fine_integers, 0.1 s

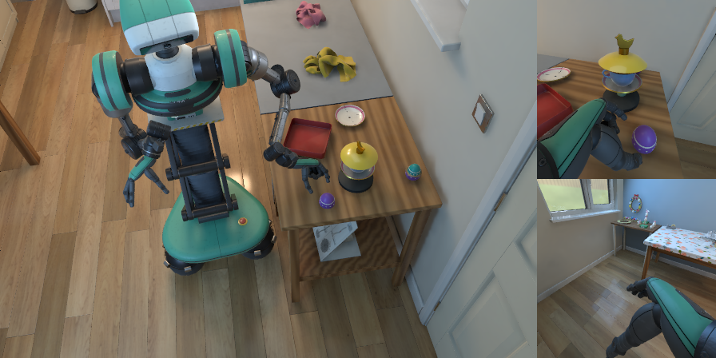R 384 -160 242, 54 10 -84, 18 -98 0, 96, tips 15 -12 123, 21 106 124, 4 106 125, -13 107 122, -28 104 102. L 358 435 63, 59 24 -77, 39 -92 1, 44, tips 15 -6 125, 15 -87 126, 6 -43 74, -10 -40 66, -21 -39 59. Base. Camera 1334 95 1448, -60 9 -79, 22 97 -6
38385,-15985,24192,-29522,-2644,-8785,9600,1493,-1202,12307,2112,10563,12425,394,10632,12533,-1255,10667,12163,-2813,10436,10223,35770,43481,6258,-27812,-5727,-10092,4397,1485,-609,12458,1526,-8686,12551,624,-4326,7431,-953,-4006,6567,-2122,-3918,5917,0,0,0

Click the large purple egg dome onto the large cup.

38379,-15991,24185,-29522,-2642,-8787,9600,1492,-1200,12307,2112,10562,12425,393,10631,12533,-1256,10666,12164,-2813,10435,10223,36102,43647,5947,-27815,-5727,-10072,4434,1482,-620,12460,1530,-8684,12550,625,-4328,7442,-959,-4005,6578,-2103,-3914,5914,-18,12,-3
